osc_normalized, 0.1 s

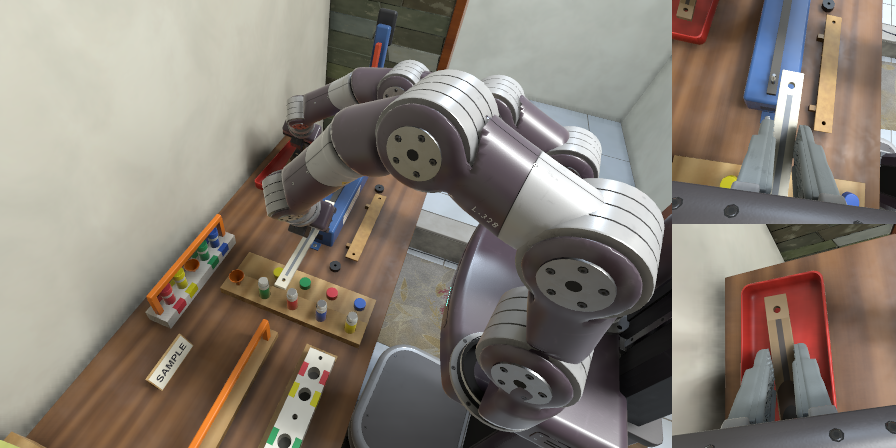R 669 -324 60, 26 -53 -80, -96 -18 -20, 21. L 443 2 156, 6 -58 -81, -99 -10 0, 21. Base. Camera 208 466 730, 26 -61 -75, -88 -46 8

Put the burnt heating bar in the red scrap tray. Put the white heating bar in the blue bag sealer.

[-0.001, -0.003, -0.058, 0.000, 0.000, 0.000, 1.00, 0.000, 0.000, 0.000, 0.000, 0.000, 0.000, 1.00, 0.000, 0.000, 0.000]
